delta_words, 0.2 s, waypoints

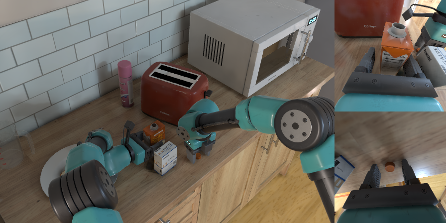R 120 884 769, -1 100 0, 84 1 55, 53. L -45 846 796, 72 17 68, 69 1 -73, 68. Camera 901, 1 66 75, 100 -1 0

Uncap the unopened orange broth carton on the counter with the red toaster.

R left 1 up 30 tipaway 0 open 11 L left 20 up 16 near 19 tipaway 0
